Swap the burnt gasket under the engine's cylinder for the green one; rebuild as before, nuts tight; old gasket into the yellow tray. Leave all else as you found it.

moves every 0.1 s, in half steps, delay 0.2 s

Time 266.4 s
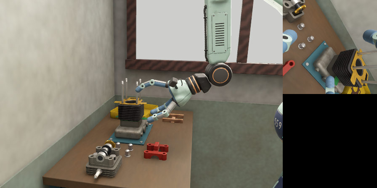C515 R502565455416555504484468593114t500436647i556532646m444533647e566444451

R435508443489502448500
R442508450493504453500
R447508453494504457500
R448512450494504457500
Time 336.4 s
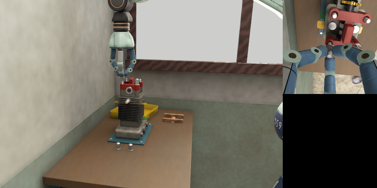C515 R481540486500600500584500445009t500487646i511506645m490506646e562453465

R499510499
R500510500
R500508500
R500508500t500510495i489492494m512495494
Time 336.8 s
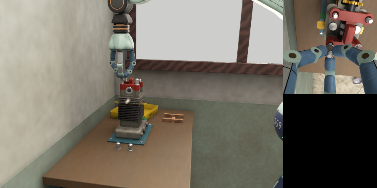C515 R481542486500600500584500445009t500487646i511506645m490506646e561453465

R500510500
R500510500
hold
hold
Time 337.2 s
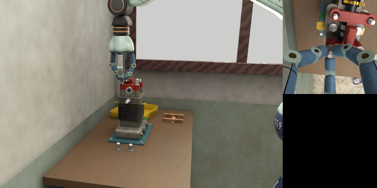C515 R481544486500600500584500445009t500487646i511506646m490506646e561454465

hold
R500500500501518499500
R500502500503542500500
R500502500501574501500
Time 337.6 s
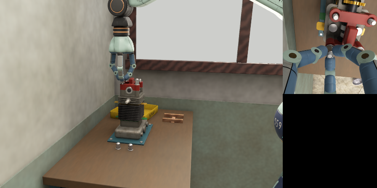C515 R481544486500600500581500441009t500487646i511506646m490506646e561454465

R500500500501598501500
R500502500500610500500
R500502500500612500500
R500500500501614501500
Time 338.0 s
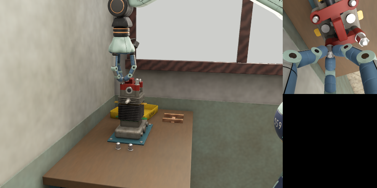C515 R481545486500600500525500403009t500487646i512506646m491506646e561454465

R500500500501614501500
R500502500500612500500
R500502500500614500500
R500500500501614501500
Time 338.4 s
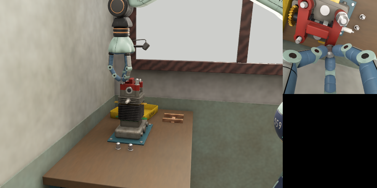C515 R481545486500600500443500418009t500487646i512506646m490506646e561454465

R500500497501612501500
R500502497500614500500i488492493m511493494
R499502499500614500500
R499500499500612500500
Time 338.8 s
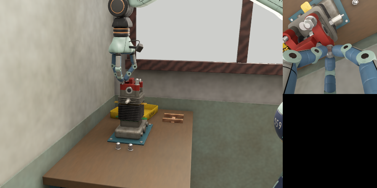C515 R481545486500600500400500491009t500487646i511506646m490506646e561454465

R499500499501612501500
R499502499501612501500i490492494m513494493
R499502499501612501500
R499502499500614500500
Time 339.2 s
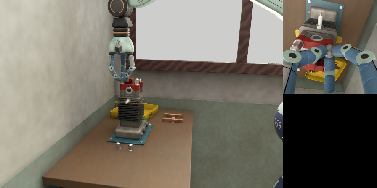C515 R481545486500600500428500569009t500487646i510506646m489505647e561454465

R499500499500614500500
R499502499501614501500
R499502499501612501500
R499500499501612501500
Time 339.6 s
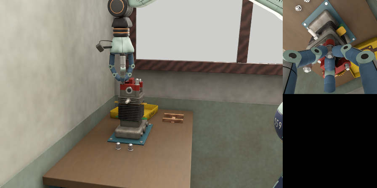C515 R481545486500600500506500600009t500487646i511506646m489506646e561454465

R497502500501612501500
R497502500501612501500
R497500500501614501500
R497502500501612501500i490491493
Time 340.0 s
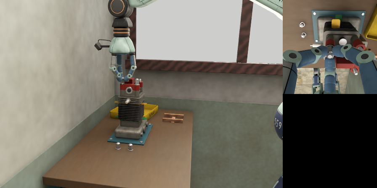C515 R481545486500600500580500560009t500488645i511507646m490506646e561454465

R497502500501604501500
R497500500500568500500
hold
hold
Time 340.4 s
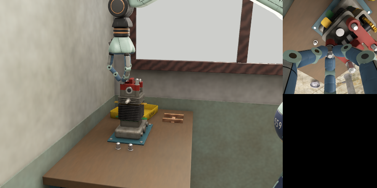C515 R481545486500600500600500494009t500488645i511506646m490506646e561454465

hold
Rt500504498i494495497m507497497
Rt500501500i499500500m501500500
Rt500498500i502501500m498501500
Rt500496500i503501500m497501500
R500502500500500500500
Rt500499500
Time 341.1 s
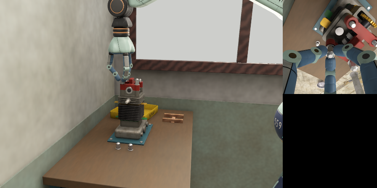C515 R481545486500600500600500493013t500486646i513508647m488508647e561455465

Rm497501500
Rt500499501
R500498500500492500500i501501500
R500496500500478500500
R500492500500452500500t500499500
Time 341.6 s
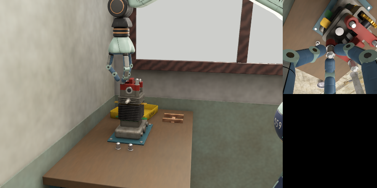C515 R481545486500600500600500495018t500484646i515508647m485509647e561454465

R500488500500418500500t500499500
R500488500500398500500
R500494500499390499500
R500498500499388499500
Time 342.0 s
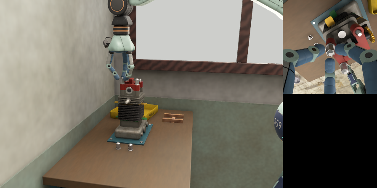C515 R481543486500600500587500549020t500482646i516509647m485509647e561453465

R500500500499388499500
R500500500499386499500
R500500500499388499500
R500500500499390499500
